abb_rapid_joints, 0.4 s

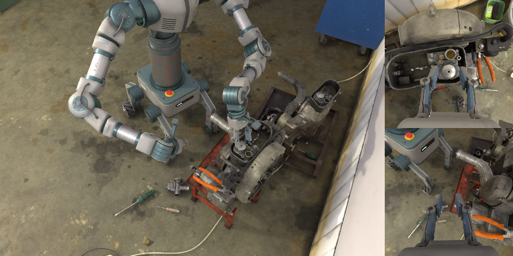R joints 61 54 -59 91 -74 81 -105, 457 -228 524, -34 59 -73, 80 60 11, 29. L joints 76 5 -67 81 29 -91 65, 628 -38 567, 40 2 -92, 4 -100 -1, 47. Torso joints 101. Base. Camera 1030 -596 1575, -47 35 -81, 60 80 0
T_ROB_R: MoveAbsJ [61.3,53.7,-58.5,90.9,-74.4,81.1,-105.3], vmax, fine, tool0;
T_ROB_R: g_MoveTo 29.5;
T_ROB_L: MoveAbsJ [75.7,5.1,-66.6,81.5,29.1,-90.9,64.8], vmax, fine, tool0;
T_ROB_L: g_MoveTo 46.7;
Set_torso [101.0];
Set_base [0.0,0.0,0.0];

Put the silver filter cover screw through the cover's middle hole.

T_ROB_L: MoveAbsJ [70.2,8.2,-65.6,93.8,25.1,-91.7,76.4], vmax, fine, tool0;
Set_base [0.0,-0.1,0.0];
